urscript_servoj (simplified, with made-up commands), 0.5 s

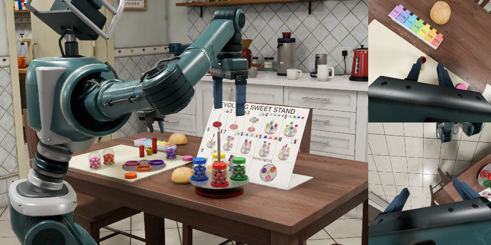R joints 128 76 -96 113 -68 115 -139, 339 -362 371, -1 0 -100, 0 100 0, 110. L joints 97 77 -117 75 66 -51 -117, 490 653 120, 34 42 -84, 78 -63 0, 38. Torso joints 364. Base. Camera -233 -1522 575, 36 92 -18, 93 -37 -2
right: servoj([2.2380, 1.3279, -1.6737, 1.9661, -1.1819, 2.0078, -2.4243])
right: rq_move(0)
left: servoj([1.6919, 1.3481, -2.0440, 1.3126, 1.1555, -0.8960, -2.0474])
left: rq_move(166)
set_torso([0.364])
set_base([0.000, 0.000, 0.0000])

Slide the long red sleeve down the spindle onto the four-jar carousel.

right: servoj([2.2330, 1.3327, -1.6773, 1.9730, -1.1871, 2.0009, -2.4249])
left: servoj([1.6687, 1.3419, -2.0459, 1.2138, 1.2212, -0.8358, -2.1458])
set_torso([0.368])
set_base([0.000, 0.000, -0.0001])
